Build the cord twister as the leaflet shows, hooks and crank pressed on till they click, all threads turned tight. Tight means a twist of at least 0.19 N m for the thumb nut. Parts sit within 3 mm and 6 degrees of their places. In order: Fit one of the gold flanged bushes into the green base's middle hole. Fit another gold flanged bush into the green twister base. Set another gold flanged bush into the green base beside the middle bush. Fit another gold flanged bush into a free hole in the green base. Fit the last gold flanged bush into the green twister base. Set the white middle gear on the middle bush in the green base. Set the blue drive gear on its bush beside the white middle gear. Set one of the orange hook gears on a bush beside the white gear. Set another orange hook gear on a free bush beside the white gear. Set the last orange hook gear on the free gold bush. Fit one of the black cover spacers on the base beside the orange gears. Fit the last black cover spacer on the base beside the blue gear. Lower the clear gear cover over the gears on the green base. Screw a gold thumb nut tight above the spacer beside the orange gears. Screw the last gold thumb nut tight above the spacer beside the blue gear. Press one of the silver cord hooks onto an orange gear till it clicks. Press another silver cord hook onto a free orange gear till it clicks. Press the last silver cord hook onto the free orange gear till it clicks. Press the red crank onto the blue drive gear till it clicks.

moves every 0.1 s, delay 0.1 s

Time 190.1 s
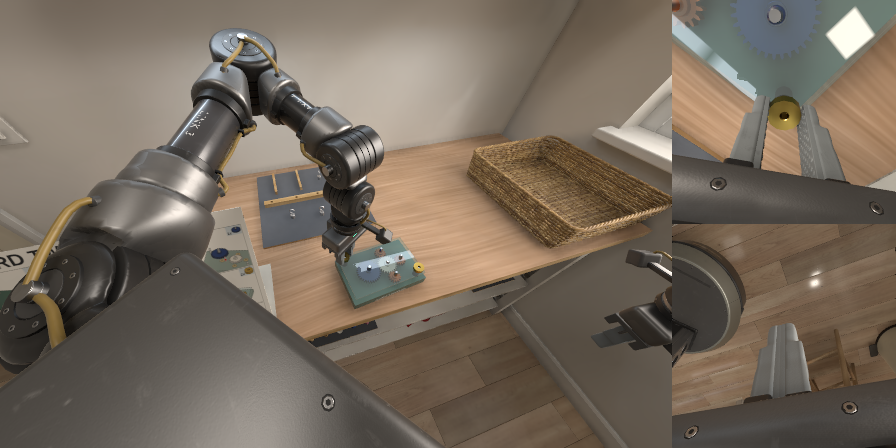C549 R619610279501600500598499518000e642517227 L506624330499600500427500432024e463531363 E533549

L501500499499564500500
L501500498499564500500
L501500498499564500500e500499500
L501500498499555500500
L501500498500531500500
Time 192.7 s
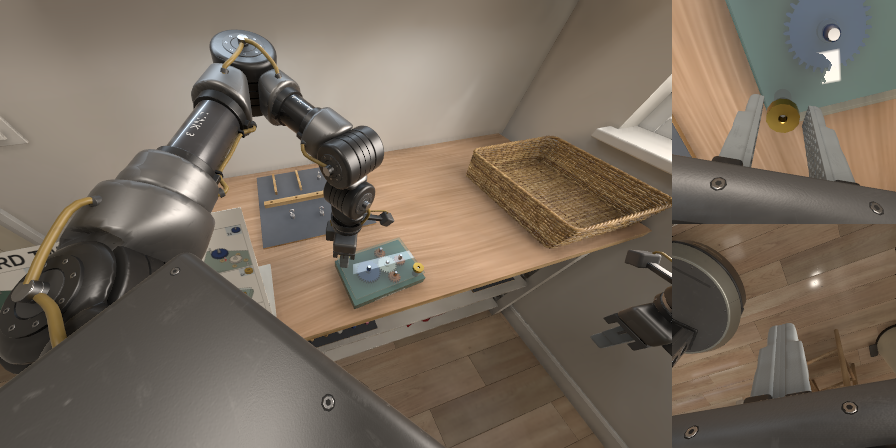C549 R619611279500600501598499518000e642517227 L507624330500600499498499400033e462531364 E533549

L500499500500440500500
L500500500500440500500e499499500
L500500500500440500500
L500500500500440500500
L500500499500439500500e500498500
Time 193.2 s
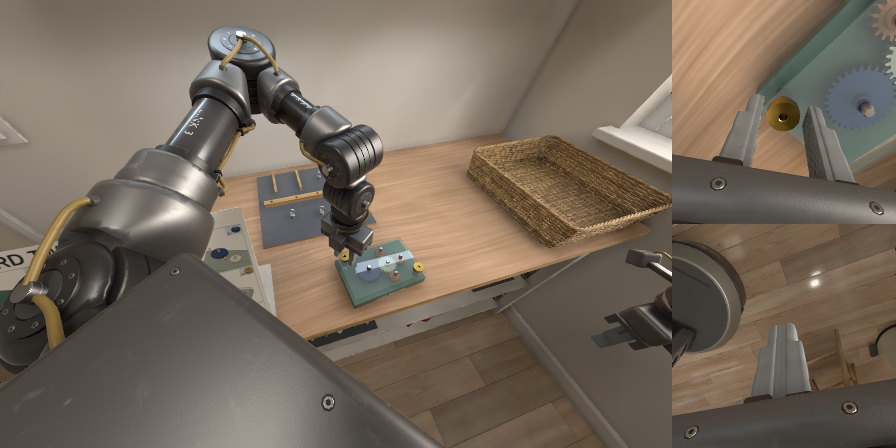C549 R619610279500600500598499518000e642517227 L507624330500600500591500459033e462530363 E533549

L500500500500440500500
L500499500500440500500
L500500500500440500500
L500500500500440500500e502497499
L500500500500440500500
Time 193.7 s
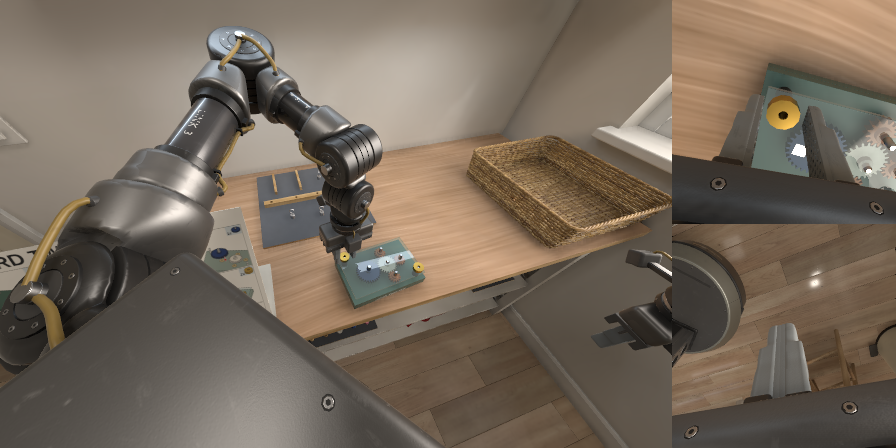C549 R619610279500600501598499518000e642517227 L506624330500600500586500550033e462530364 E533549

L500499500500441500500
L500500500500451500500
L500500500500464500500
L500500500500477500500
L500500500500487500480
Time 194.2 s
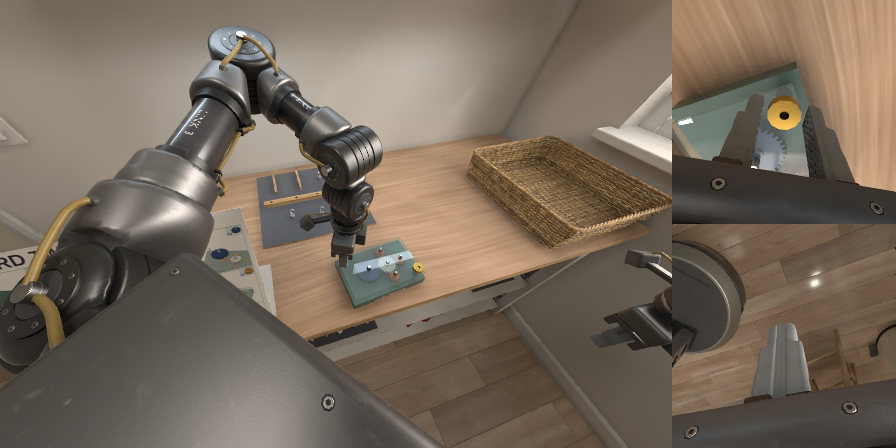C549 R619611279500600500598499518000e642517227 L507624330500600500509500600033e462530363 E533549

hold
hold
hold
L500500499500501500500
L500500499500511500500e501496499
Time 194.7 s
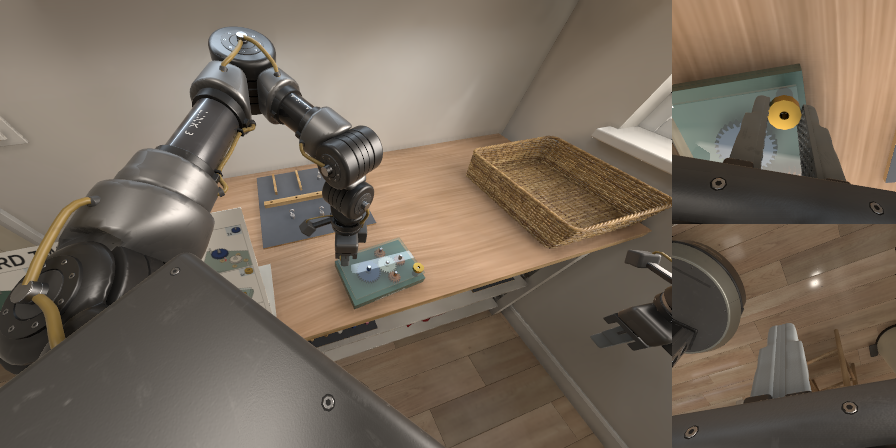C549 R619611279500600500598499518000e642517227 L507624330500600500502500600024e462530363 E533549

L500500499500526500500
L500500500500542500500
L500500500500553500500
L500500500500560500500e500500500
L500500500500560500500
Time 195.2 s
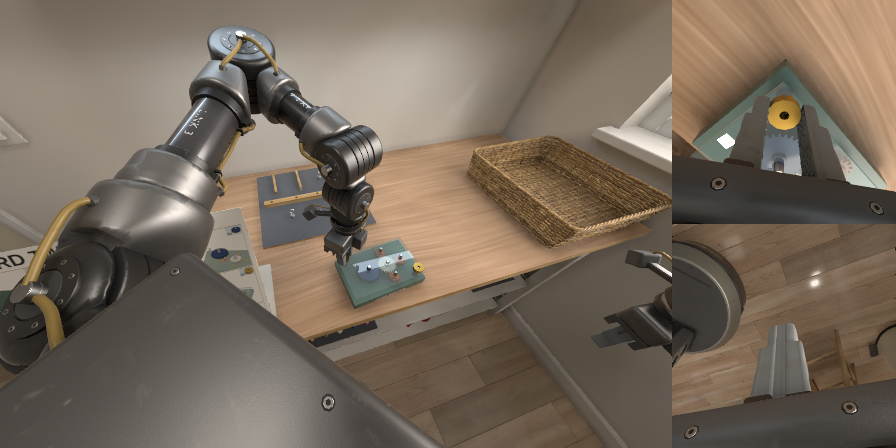C549 R619611279500600501598499518000e642517227 L507624330500600500569500573024e462530363 E533549

L500500500500561500500
L500500500500561500500
L500500500500561500500e501499499
L501500500500562500500
L501500500500562500500
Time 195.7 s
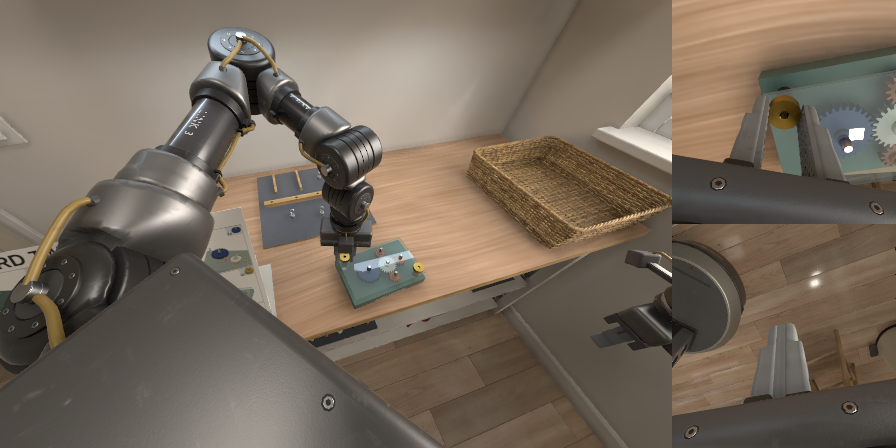C549 R619611279501600501598499518000e642517227 L506624330500600500597500474024e462530364 E533549

L501500500500560500500
L501500500500560500500e502499499
L501500500500561500500
L502500500500561500500
L502500500500561500500
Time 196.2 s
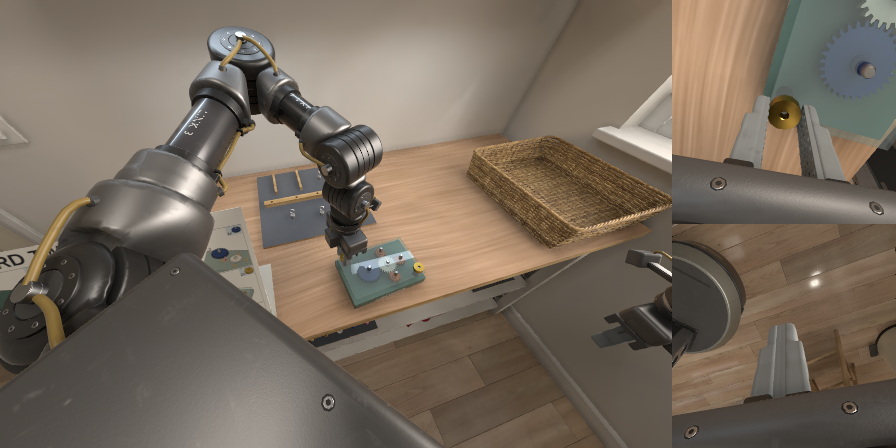C549 R619610279501600500598499518000e642517227 L506624330500600500524500403024e462530364 E533549

L502500500500561500500e502499500
L502500499500562500500
L502500499500561500500
L502500499500561499500e501500499
L502500499499561499500
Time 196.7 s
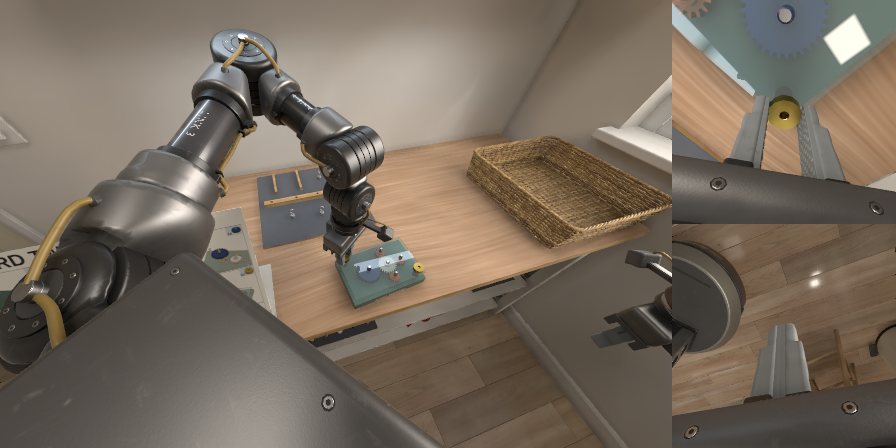C549 R619611279501600500598499518000e642517227 L506624330499600501426500433024e463531363 E533549

L502500499499561500500
L501500499499561500500
L501500498499560500500e500500500
L501500498499553500500
L501500498500543500500
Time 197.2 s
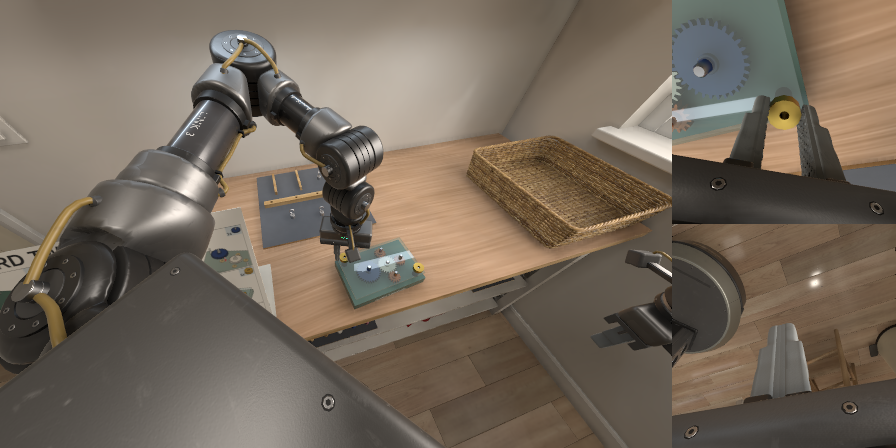C549 R619611279500600500598499518000e642517227 L506624330500600501404500529024e462531364 E533549

L501500498500527500500
hold
hold
L500500499499500500500
hold
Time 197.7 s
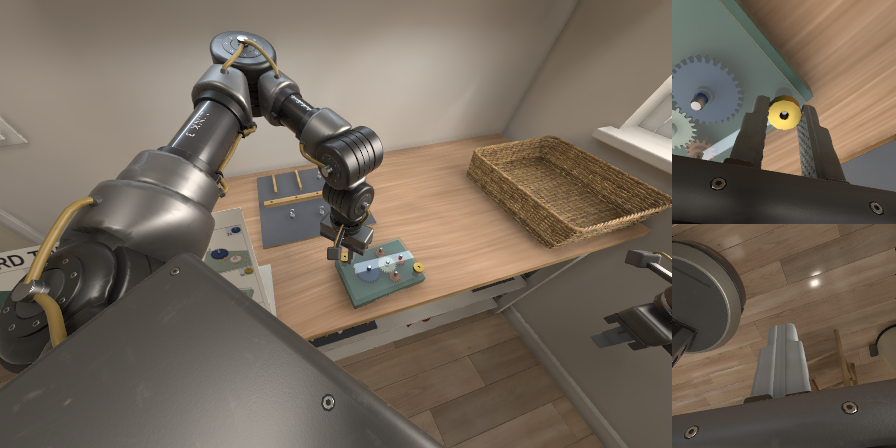C549 R619611279500600500598499518000e642517227 L506624330500600501414500551024e462531364 E533549

hold
L500500499500500500500
L500500499500500500510
L500500499500500500509
hold
L500500499
L500500500500493500500
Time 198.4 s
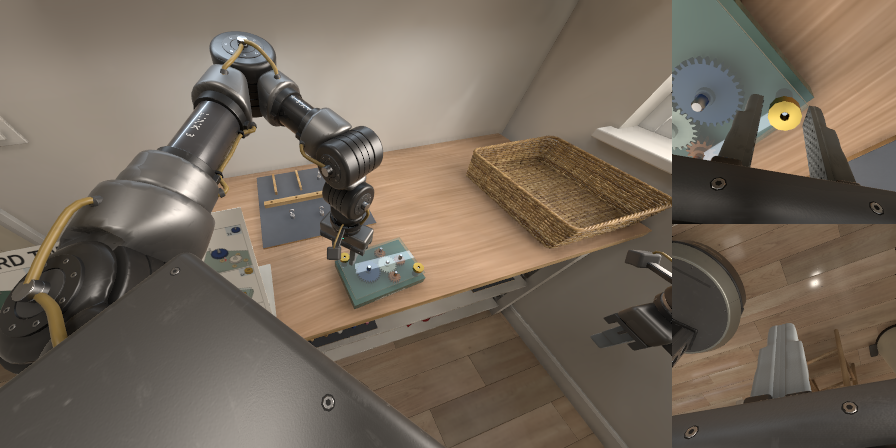C549 R619611279500600501598499518000e642517227 L506624330500600500414500552033e462532364 E533549

L500500500500475500500
L500500500500458500500e501497499
L500500500500447500500
L500499500500443500500
L500500500500440500500
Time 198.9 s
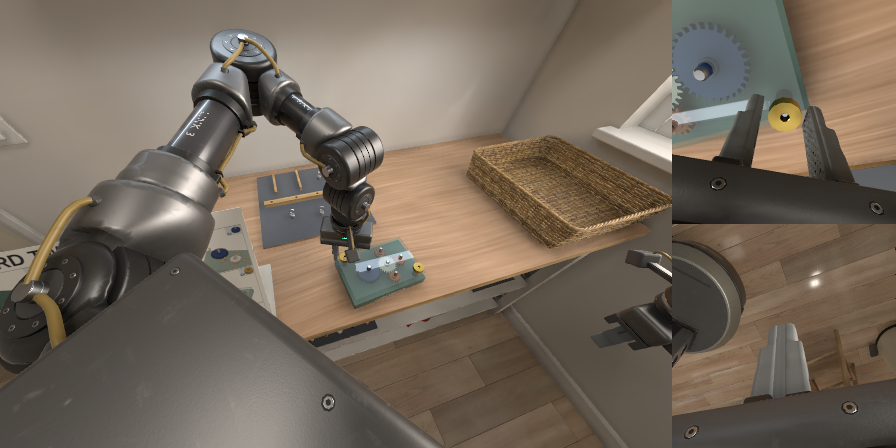C549 R619611279500600500598499518000e642517227 L507624330500600500400500504033e463531364 E533549

L500500500500440500500e500498500
L500500500500440500500
L500499500500440500500
L499500499500440500500e499499500
L499500500500441500500
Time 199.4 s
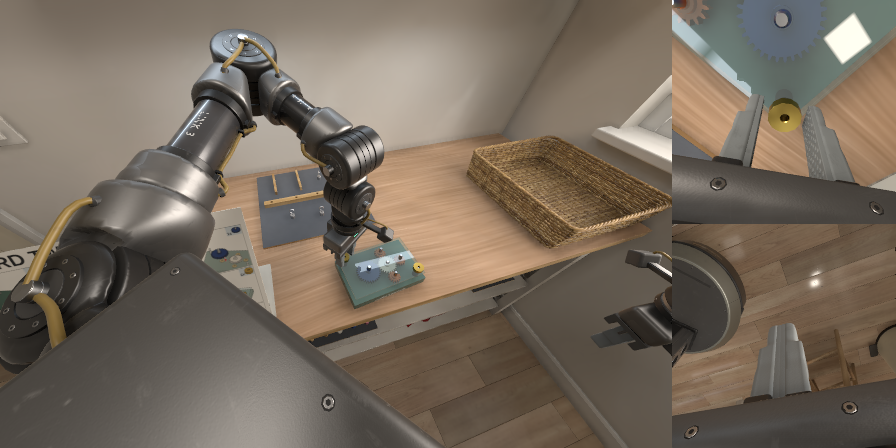C549 R619611279500600501598499518000e642517227 L507624330500600500448500415033e462531364 E533549

L500500500500441500500
L500500500500440500500e501500499
L500500500500440500500
L500500500501440500500
L500500499500440500500e501498499
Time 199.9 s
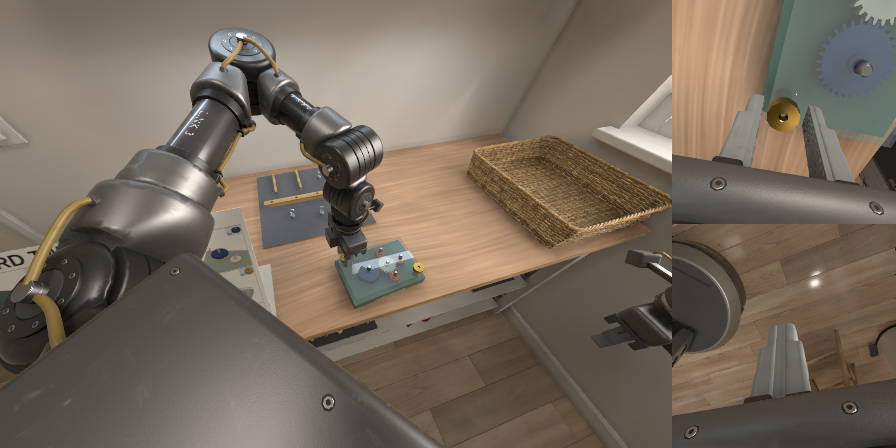C549 R619611279500600500598499518000e642517227 L507624330500600499548500412033e462531364 E533549

L500500499500440500500
L500500500500440500500
L500500500500440500500
L500500500500440500500e501498499
L500500500500439500500
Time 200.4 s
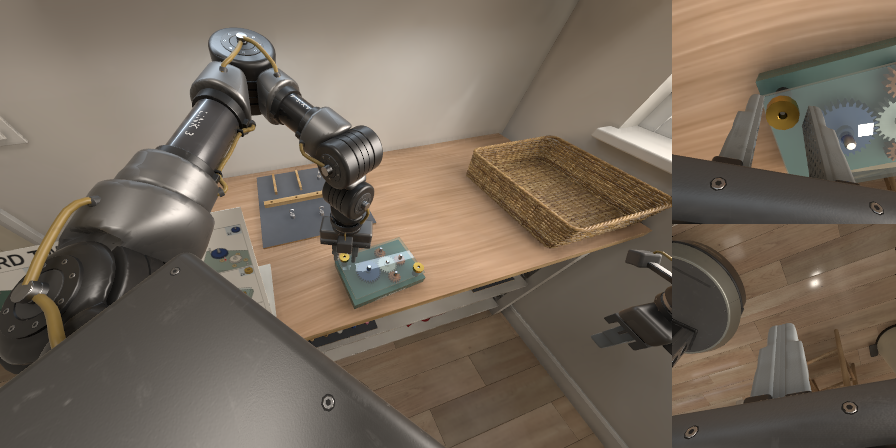C549 R619611279500600500598499518000e642517227 L507624330500600500600500510033e462530364 E533549

L500500500500439500500
L500499500500440500500e500498500
L500500500500440500500
L500500500500445500500
L500500500500456500500
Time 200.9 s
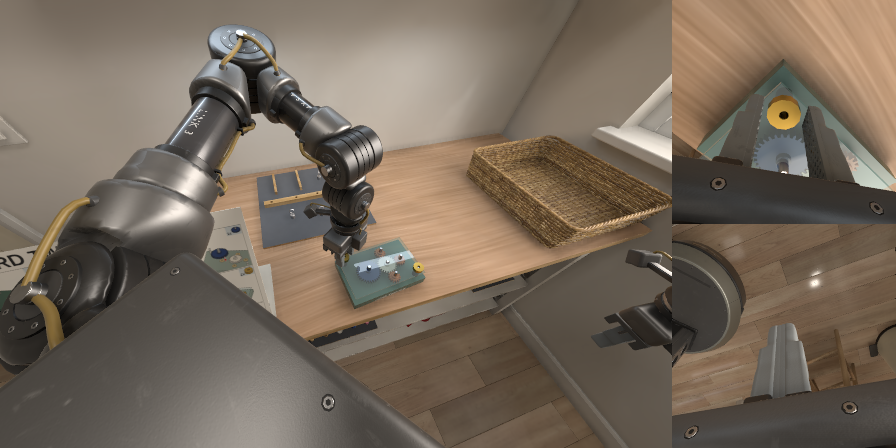C549 R619611279500600501598499518000e642517227 L507624330500600500550500587033e462530363 E533549

L500500500500470500500
L500500500500482500500e501497499
L500500500500492500480
L500499500500497500500
hold
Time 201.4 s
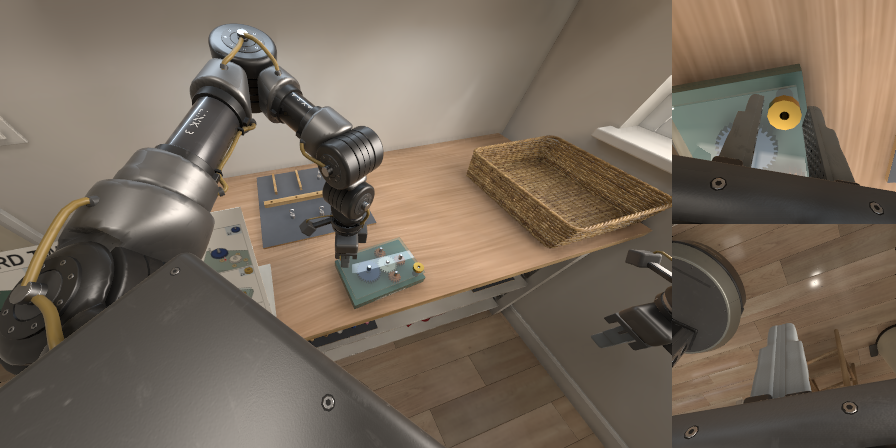C549 R619610279500600500598499518000e642517227 L507624330500600500502500600031e463529363 E533549

hold
L500500500500506500500
L500500500500519500500
L500500500500534500500
L500500500500548500500
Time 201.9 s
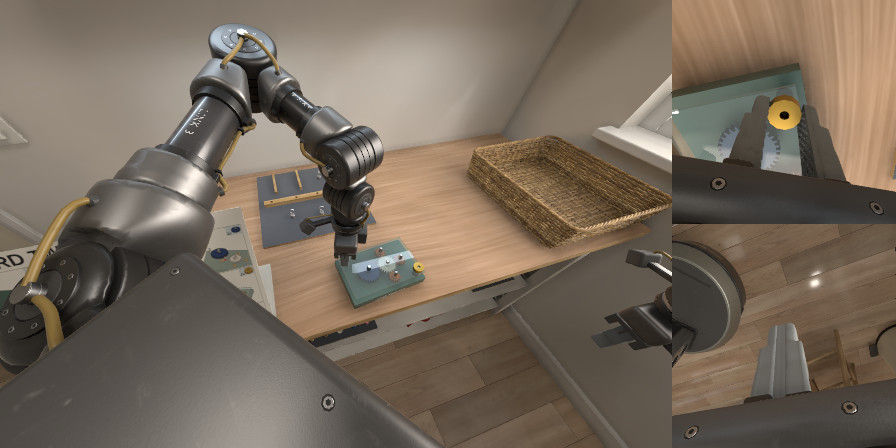C549 R619610279500600501598499518000e642517227 L507624330500600500518500598025e463530363 E533549

L500500500500556500500e498499501
L500500500500561500500
L500500500500561500500
L500500501500561500500e499500500
L500500501500561500500
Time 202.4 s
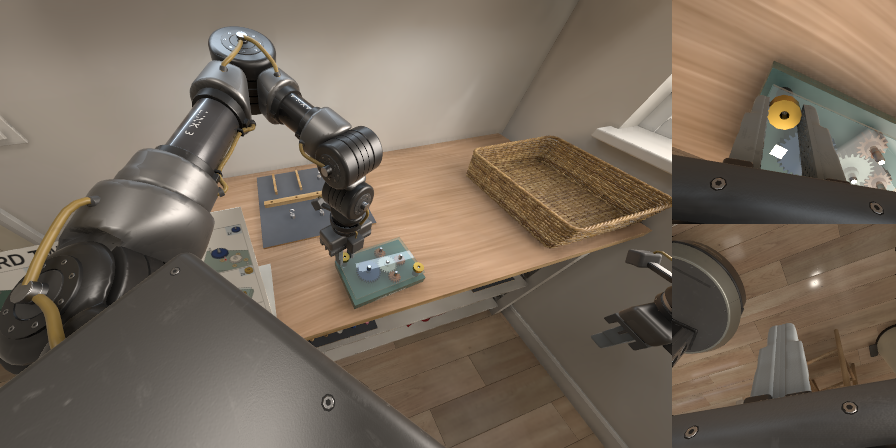C549 R619611279500600501598499518000e642517227 L507624330501600500593499537025e462530364 E533549

L500500501500561500500
L501500501500561500500
L501500501500561500500e502499499
L501500501500561500500
L502500501501560500500
